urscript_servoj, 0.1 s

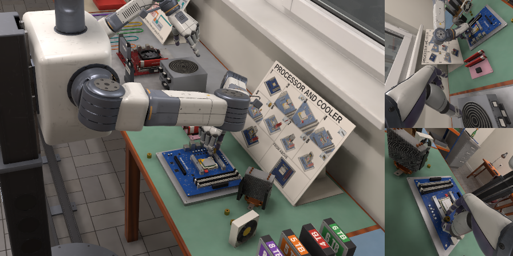R joints 79 3 -102 63 -78 107 29, 485 -32 48, 0 -1 -100, -83 -56 1, 12, tips 15 28 124, 15 66 126, 6 44 74, -10 40 66, -21 39 59. L joints 31 51 -3 112 78 -91 -47, 519 319 242, 32 12 -94, -34 94 0, 65, tips 15 7 124, 15 -101 125, 6 -44 74, -10 -40 66, -21 -39 60. Torso joints 663. Camera -166 -1168 1008, 37 74 -56, 92 -39 8
servoj([1.3706, 0.0505, -1.7740, 1.1053, -1.3557, 1.8726, 0.4980]) # right
rq_move(224) # right
set_thumb([0.015, 0.028, 0.124]) # right
set_index([0.015, 0.066, 0.126]) # right
set_middle([0.006, 0.044, 0.074]) # right
set_ring([-0.010, 0.040, 0.066]) # right
set_little([-0.021, 0.039, 0.059]) # right
servoj([0.5487, 0.8867, -0.0592, 1.9490, 1.3669, -1.5842, -0.8159]) # left
rq_move(84) # left
set_thumb([0.015, 0.007, 0.124]) # left
set_index([0.015, -0.101, 0.125]) # left
set_middle([0.006, -0.044, 0.074]) # left
set_ring([-0.010, -0.040, 0.066]) # left
set_little([-0.021, -0.039, 0.060]) # left
set_torso([0.663])

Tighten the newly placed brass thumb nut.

servoj([1.4284, 0.0182, -1.8768, 1.1848, -1.4147, 1.8617, 0.2801]) # right
set_thumb([0.015, 0.028, 0.125]) # right
set_index([0.015, 0.067, 0.126]) # right
set_ring([-0.010, 0.041, 0.065]) # right
servoj([0.5497, 0.8870, -0.0591, 1.9497, 1.3675, -1.5851, -0.8149]) # left
